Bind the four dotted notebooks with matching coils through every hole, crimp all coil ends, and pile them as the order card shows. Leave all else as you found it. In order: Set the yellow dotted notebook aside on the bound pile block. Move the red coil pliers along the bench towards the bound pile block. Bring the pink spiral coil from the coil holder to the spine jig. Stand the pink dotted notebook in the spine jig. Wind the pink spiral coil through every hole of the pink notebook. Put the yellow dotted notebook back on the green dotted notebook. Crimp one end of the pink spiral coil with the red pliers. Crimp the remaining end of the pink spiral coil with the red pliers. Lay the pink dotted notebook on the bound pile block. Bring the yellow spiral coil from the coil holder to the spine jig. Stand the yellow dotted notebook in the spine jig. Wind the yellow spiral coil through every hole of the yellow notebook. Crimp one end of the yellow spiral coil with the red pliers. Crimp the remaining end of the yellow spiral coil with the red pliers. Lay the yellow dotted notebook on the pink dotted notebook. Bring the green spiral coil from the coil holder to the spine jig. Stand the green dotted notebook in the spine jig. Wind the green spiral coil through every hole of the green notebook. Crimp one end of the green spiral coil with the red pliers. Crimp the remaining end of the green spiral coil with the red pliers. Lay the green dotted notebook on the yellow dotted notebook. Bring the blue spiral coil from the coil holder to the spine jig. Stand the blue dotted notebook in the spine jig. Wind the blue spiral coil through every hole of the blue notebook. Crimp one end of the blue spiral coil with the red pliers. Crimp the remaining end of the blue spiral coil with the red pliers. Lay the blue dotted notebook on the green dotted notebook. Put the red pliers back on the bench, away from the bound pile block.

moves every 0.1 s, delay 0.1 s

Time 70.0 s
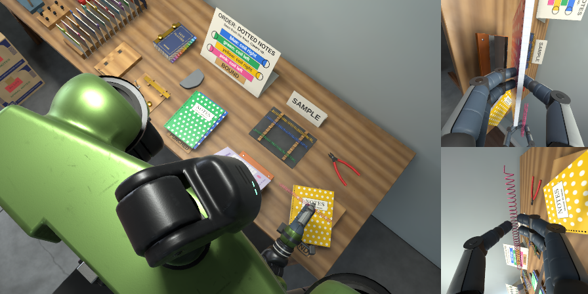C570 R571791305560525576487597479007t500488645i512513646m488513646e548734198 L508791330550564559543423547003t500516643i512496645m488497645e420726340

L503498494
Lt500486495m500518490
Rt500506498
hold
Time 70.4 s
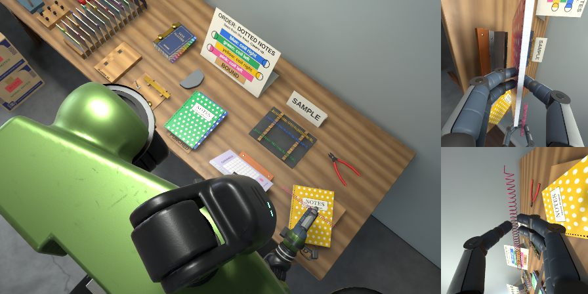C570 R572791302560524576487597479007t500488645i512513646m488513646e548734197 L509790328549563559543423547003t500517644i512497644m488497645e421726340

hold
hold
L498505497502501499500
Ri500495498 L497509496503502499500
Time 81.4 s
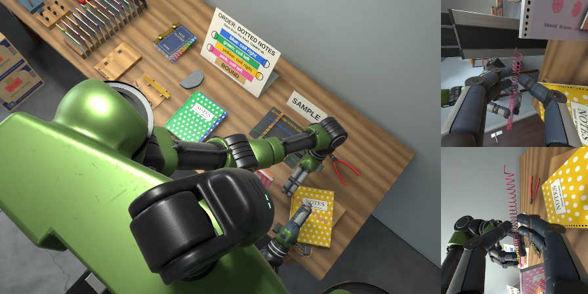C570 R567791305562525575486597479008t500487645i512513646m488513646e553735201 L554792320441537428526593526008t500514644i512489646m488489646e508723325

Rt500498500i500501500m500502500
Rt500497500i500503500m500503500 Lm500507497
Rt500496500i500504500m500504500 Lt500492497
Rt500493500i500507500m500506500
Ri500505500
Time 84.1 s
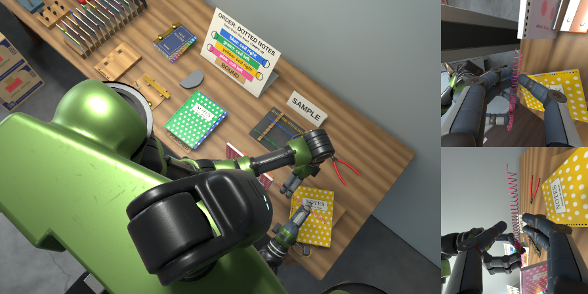C570 R567791305562525575487597479025t500478645i512521647m488521647e553735202 L553792319466581453555558560008t500514644i512489646m488489646e480738310

L496497497525498477500
L496498496526498477500
L495498496526498477500
L496499496526499477500
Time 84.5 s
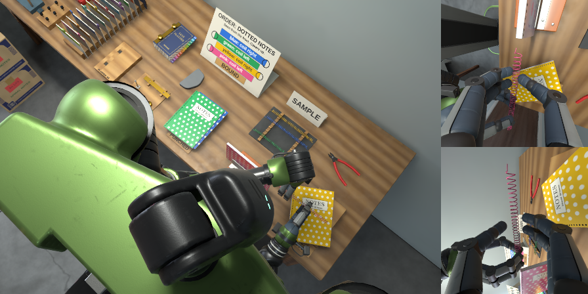C570 R567791305562525575486597479025t500478645i512521647m488521647e553735202 L553791319490598480564521574008t500514644i512489646m488489646e462741304

L496499497525499477500
L496500497525499477500
L496501497525499477500
L496501496526499477500
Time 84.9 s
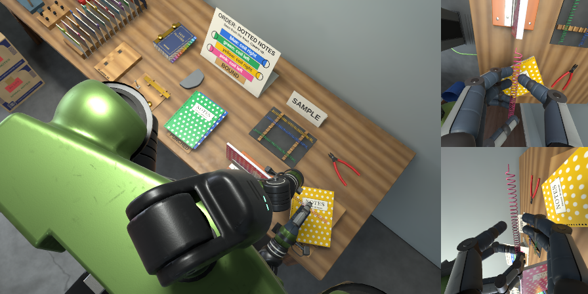C570 R567791305562525575487597479025t500478645i512521647m488521647e553735202 L552791319516598510564482575008t500514644i512489646m488489646e446740304

L497502496526499476500
L497502497526499476500
L498502497525499476500
L498502498525499477500
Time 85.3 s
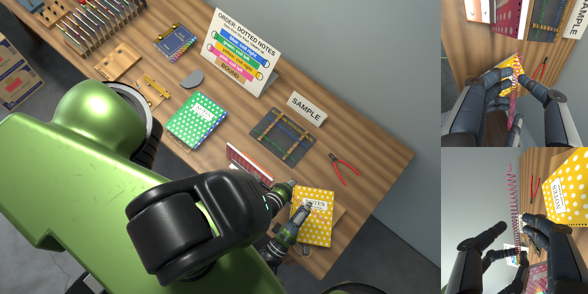C570 R567791305562525575487597479025t500478645i512521647m488521647e553735202 L552792318540583538553445565008t500514644i512489646m488489646e439739309

L499500498519500482500
hold
L500499499
L500500500501500499500
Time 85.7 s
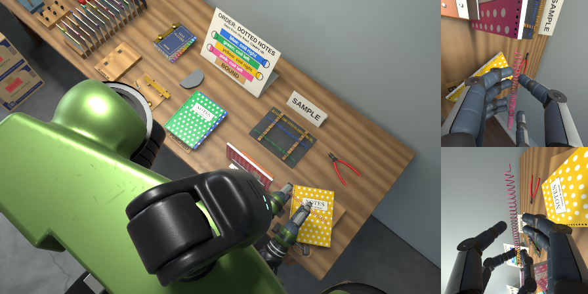C570 R567791305562525575487597479025t500478645i512521647m488521647e553735202 L552792318552569551543428554008t500514644i512489646m488489646e440739311

hold
hold
hold
R499499499500502499500
R499499498499503498500t500504500i500496500m500496500
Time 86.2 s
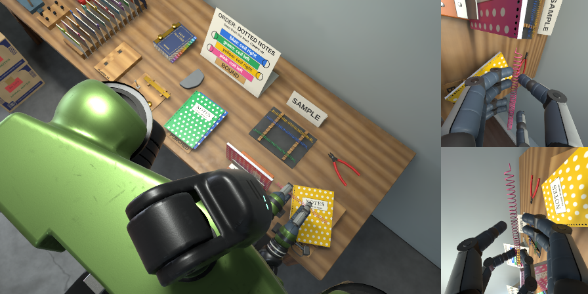C570 R567791305562524575487597479025t500478645i512521647m488521647e553735202 L552792318552569551543427554008t500514644i512489646m488489646e440739311

R499499498499503498500i500495500m500495500
R500500499499502499500t500504500m500495500
Rt500504500i500495500m500495500
Rt500504500i500495500m500495500
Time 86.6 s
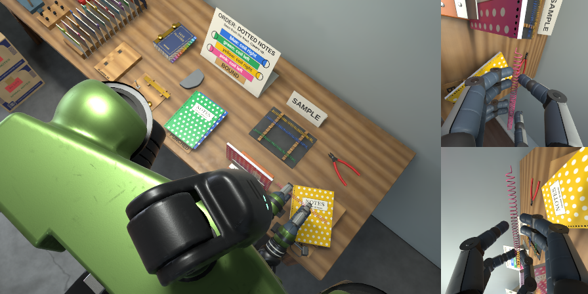C570 R567791304564524573487597479016t500483645i512516647m488516647e554735203 L552792318552569551543427554008t500514644i512489646m488489646e440739311

Rt500502500i500499500m500499500
Rt500505498i500496498m500496498
Rt500510496i500492497m500492497
Rt500512495i500491496m500490496
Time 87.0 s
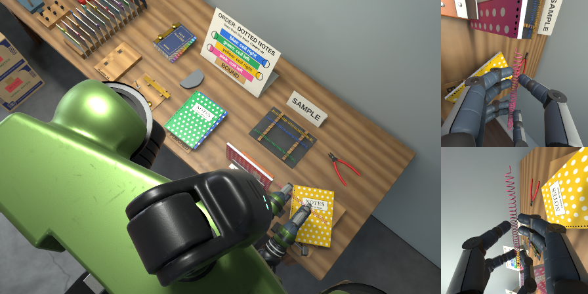C570 R567791304564524572487597479008t500487644i512512646m488512646e554735203 L552792318552569551543427554008t500514644i512489646m488489646e440739311

Rt500512495i500490496m500490496
Ri500491497
hold
hold
Rt500510496
hold
R500499500
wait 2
R500500500
Ri500492497m500491497
hold
Rt500509496
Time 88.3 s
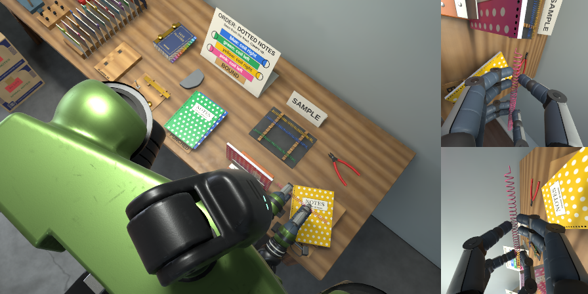C570 R567791304564524573487597479007t500488644i512512646m488512646e553735203 L552792318552569551543427554008t500514644i512489646m488489646e440739311

Lt500496499i500504499m500504499
Lt500499500i500501500m500501500
Lt500502500i500498500m500498500
Lt500503500i500497500m500497500
Lt500504500i500496500m500496500
Lt500508500i500491500m500491500
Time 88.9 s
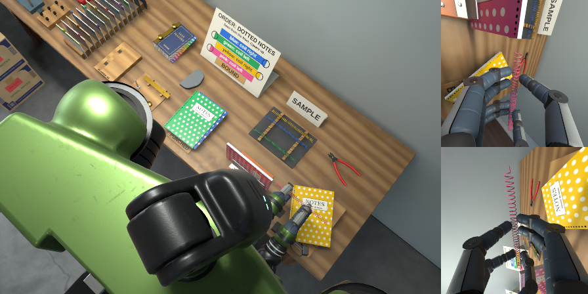C570 R567791304564524572487597479007t500487644i512512646m488512646e553735203 L552792318552569551543427554014t500517645i512486646m488486646e440739311

Li500491500m500491500
Lt500504500
Lt500502500
hold
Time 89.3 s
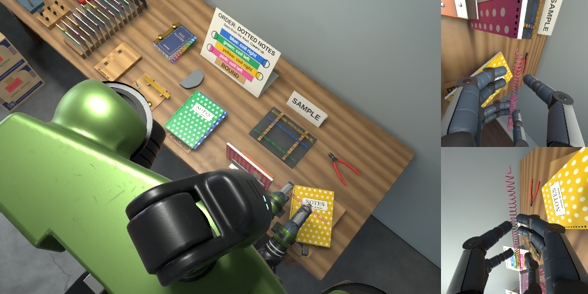C570 R567791304564524572487597479007t500487644i512512646m488512646e553735203 L552792318552569551543427554029t500524645i512478646m488478646e440739311

L499499500497500502500
L499499501492500507500
L499498503486500513500
L499497504481501518500
L500496504477501521500
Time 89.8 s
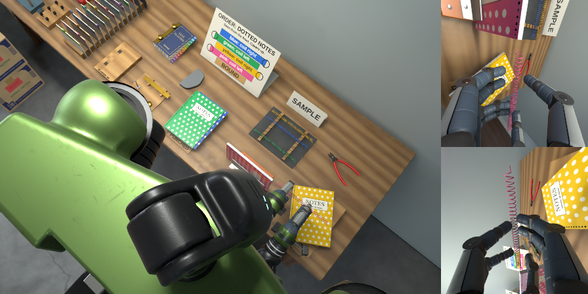C570 R567791304564524572487597479007t500487644i512512646m488512646e553735203 L552792319545578544549437561030t500524645i512478646m488478646e438739309

L500496504475502522500
L501496504474502523500
L501497505474502523500
L495497509477502521500
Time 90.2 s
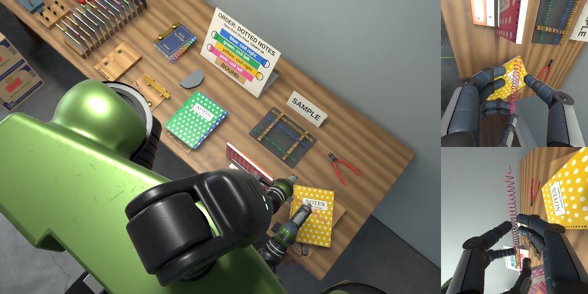C570 R567791304564524572487597479007t500487644i512512646m488512646e553735203 L551792320523596518562471573030t500524645i512477646m488477646e443740305

L484497517481502516500
L471498527488502511500
L460500535494501506500
L455505539499501504500
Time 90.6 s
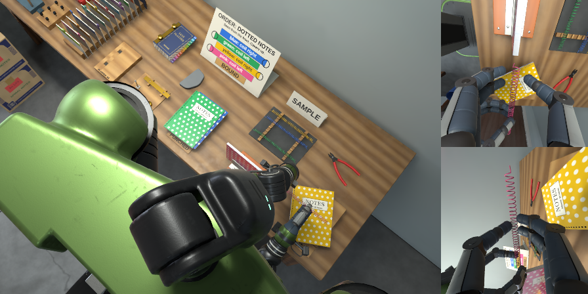C570 R567791304564524573487597479007t500487644i512512646m488512646e553735203 L546791326505600497566499575030t500524645i512477646m488477646e444740302

L453510539502500503500
L457512536503500503500
L464512530503500503500
L475509521
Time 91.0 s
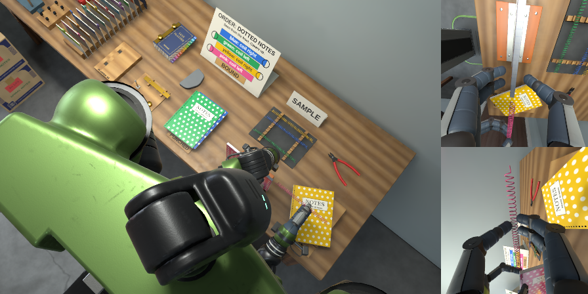C570 R567791304564524573487597479007t500487644i512512646m488512646e553735203 L531794338502600498566500575030t500524645i512477646m488477646e437738296

L486505512502500502500
hold
hold
hold
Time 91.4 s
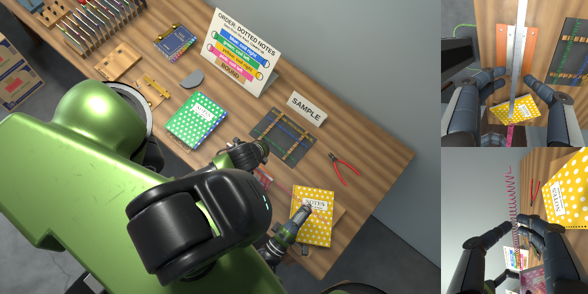C570 R567791304564524572487597479007t500487644i512512646m488512646e553735203 L526796343500600500566500575030t500524645i512477646m488477646e436738294

hold
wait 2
L501500500
hold
hold
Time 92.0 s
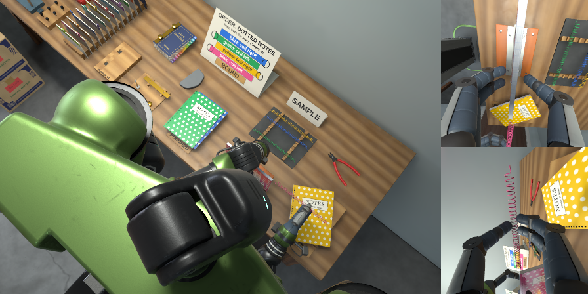C570 R567791304564524572487597479007t500487644i512512646m488512646e553735203 L526796343500600500566500575030t500524645i512477646m488477646e436738294

hold
hold
Lt500493500i500508500m500507500
Lt500489500i500511500m500511500
Lt500489500i500511500m500511500
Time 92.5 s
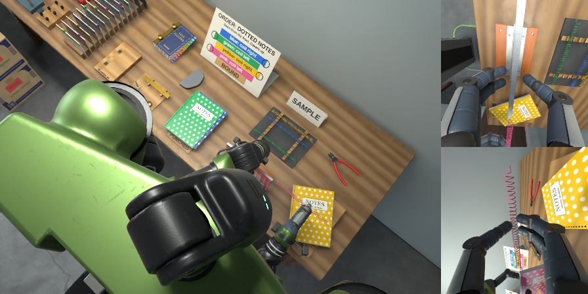C570 R567791304564524572487597479007t500487644i512512646m488512646e553735203 L526796343500600500566500575020t500519645i512483647m488482646e436738294

Lt500498499i500502499m500502499
Lt500491496i500508497m500508497
Lt500499500i500501500m500501500
Lt500491497i500507498m500507498
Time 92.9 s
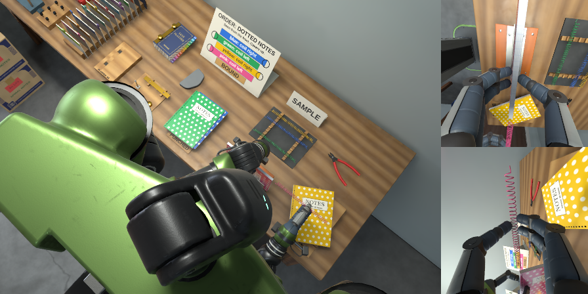C570 R567791304564524572487597479007t500487644i512512646m488512646e553735203 L526796343500600500566500575006t500512643i512489645m488489645e436738294

Lt500485493i500513495m500512495
Lt500481490i500516493m500515493
Rt500508497 Lt500484492i500514494m500513494
Lt500486494i500512495m500512496
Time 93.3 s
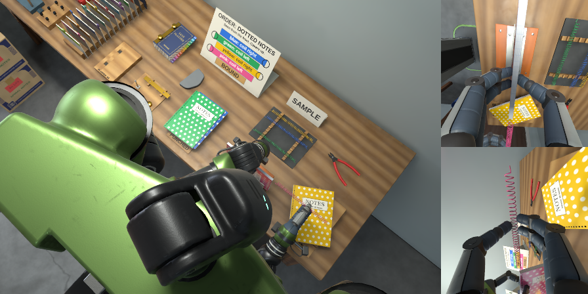C570 R567791304564524572487597479007t500487644i512512646m488512646e553735203 L526796343500600500566500575003t500510643i512490645m488490645e436738294

Lt500487494m500511496
Li500511495
Lt500488495m500510496
Lt500489495i500510496m500509496
R499500498501499500500 Li500509496
R499500497501498501500 Lt500490496m500508497
hold
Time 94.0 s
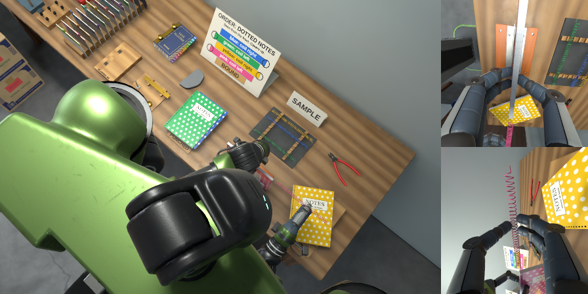C570 R567791304564524573487597479007t500487644i512512646m488511646e554735202 L526796343500600500566500575003t500510643i512490645m488490645e436738294

hold
hold
Lt500490496i500508497
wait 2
Rt500508497m500492497
Lt500491496m500507497
hold
Lt500492497
Li500508497
hold
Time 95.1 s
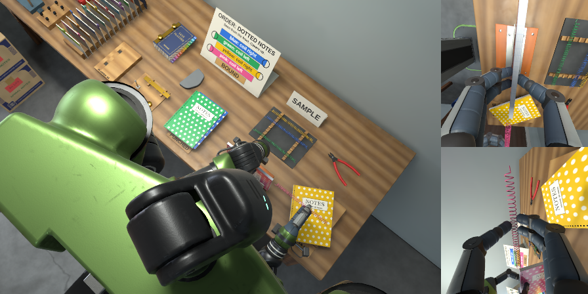C570 R567791304563524574487597479007t500487644i512512646m488511646e554735202 L526796343500600500566500575005t500511644i512489646m488489646e436738294

Lt500496498i500504498m500504498
Lt500499500i500499500m500500501
Lt500501500i500498500m500498500
Lt500503500i500497500m500497500
Lt500504500i500497500m500496500
Lt500509500i500492500m500492500
Lt500508501i500492501m500492501
Lt500507501
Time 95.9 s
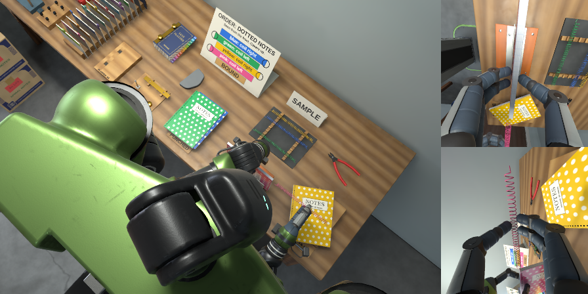C570 R567791304563524574487597479007t500487644i512512646m488511646e554735202 L526796343500600500566500575017t500518644i512484646m488484646e436738294

Li500496500m500496500
Li500498500m500498500
L504499495
L513497487500500499500
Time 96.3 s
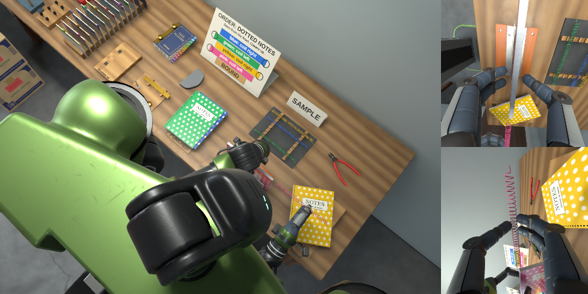C570 R567791304563524574487597479007t500487644i512512646m488511646e554735202 L526796343500600500566500575027t500522645i512479646m488479646e436738294

L524494476499500499500
L534491467499500498500
L541490461499499498500
L544489459499499498500
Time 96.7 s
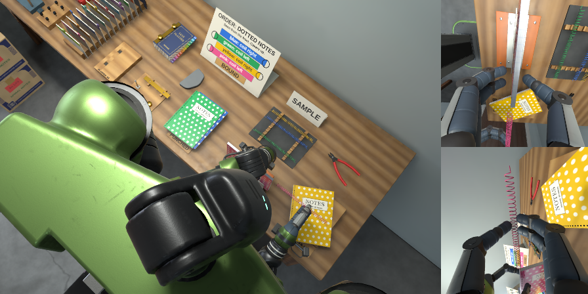C570 R567791304563524574487597479007t500487644i512512646m488511646e554735202 L534794335501600499566500575027t500522645i512479646m488479646e440739299

L542490461496499501500
L537492466491500505500
L529494475485500511500
L520497485480501516500
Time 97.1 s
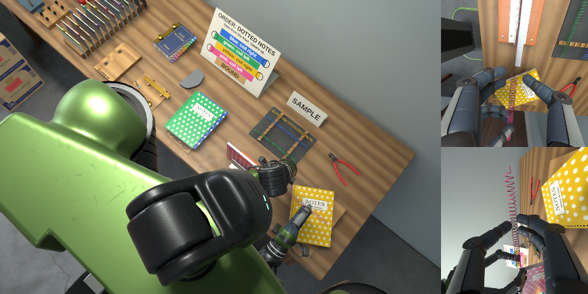C570 R567791304563524574487597479007t500487644i512512646m488511646e554735202 L548791322499600494566505575027t500522645i512479646m488479646e454741303

L512499493478501518500
L507499497480501516500
L503499499485501512500
L501499499
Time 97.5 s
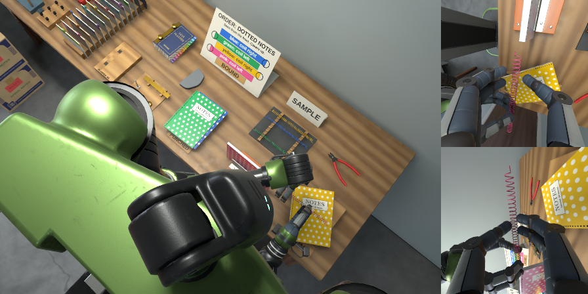C570 R567791304563524574487597479007t500487644i512512646m488511646e554735202 L553791319480594471562535570027t500522645i512479646m488479646e469740306

hold
hold
hold
hold
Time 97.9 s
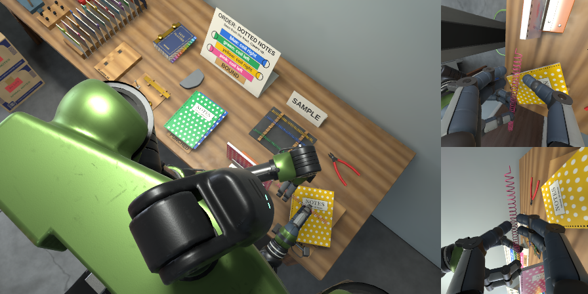C570 R567791304563524574487597479007t500487644i512512646m488511646e554735202 L553791319476591467561541568027t500522645i512479646m488479646e471740307

hold
hold
L501499500500499500500
L502499500499499499500t500497500i500504500m500504500
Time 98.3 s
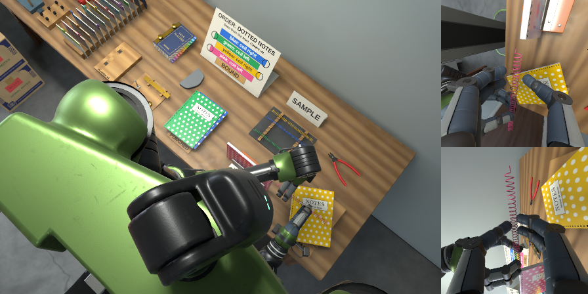C570 R567791304563524574487597479007t500487644i512512646m488511646e554735202 L553791319476591467561541568027t500522645i512479646m488479646e471740307

Lt500493500i500507500m500507500
Lt500495499i500504499m500504499
Lt500499500i500502500m500502500
Lt500496500i500504500m500504500
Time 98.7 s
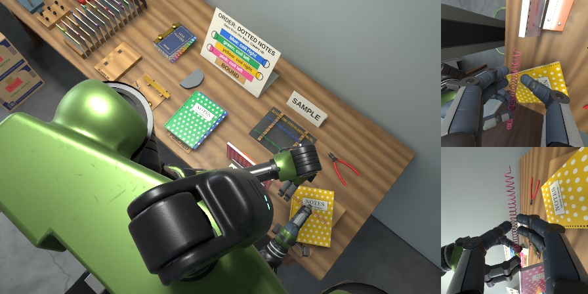C570 R567791304563524574487597479007t500487644i512512646m488511646e554735202 L554791319477591466561541568017t500517645i512484646m488484646e472740307

Lt500497501
hold
Lt500497499i500503499m500503499
Lt500490495i500508497m500508497
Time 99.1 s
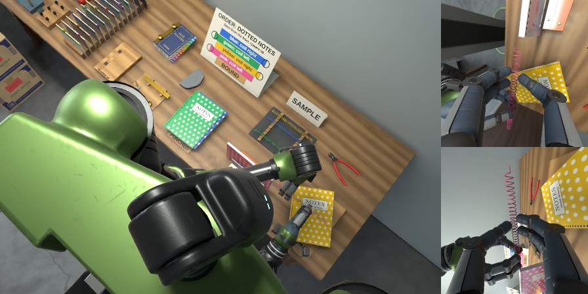C570 R567791304563524574487597479007t500487644i512512646m488511646e554735202 L553791319477591466561541568011t500515645i512487646m488487646e471740307

Lt500488495i500509497m500509497
Lt500490496
Lt500490496i500509497m500509497
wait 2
Li500508497
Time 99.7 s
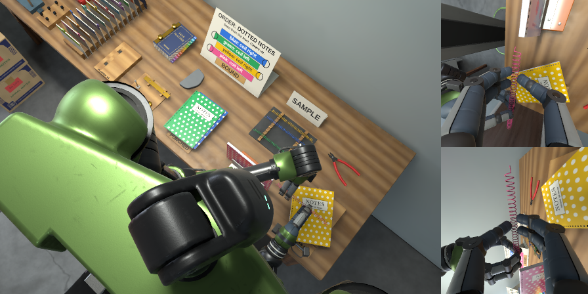C570 R567791304563524574487597479007t500487644i512512646m488511646e554735202 L553791319477591466561541568007t500513644i512488646m488488646e471740307

hold
hold
Lt500491497m500508497
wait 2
Rt500504499i500496499m500496499
Rt500501500i500499500m500499500 Lt500492496i500507497m500507497
Rt500499500i500502500m500502500 Lt500492497
Rt500497500i500503500m500503500
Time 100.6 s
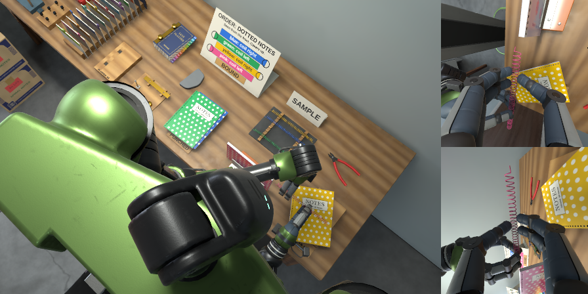C570 R567791304563524574487597479009t500486645i512512646m488512646e554735202 L553791319477591466561541568008t500513644i512488646m488488646e471740307

Rt500496500i500504500m500504500
Rt500494500i500506500m500507500
Ri500506500
Rt500496500
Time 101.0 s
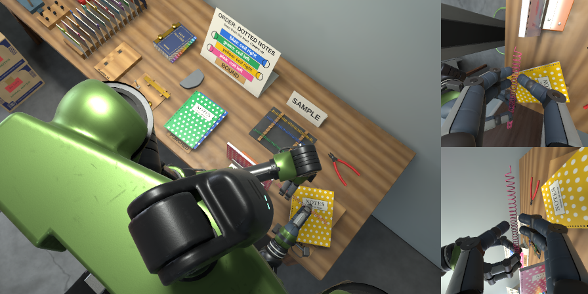C570 R567791304563524574487597479019t500481645i512517646m488517646e554735202 L553791319477591466561541568008t500513645i512489646m488488646e471740307

hold
Rm500501500
hold
Rm500501500
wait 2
L497499498509499493500
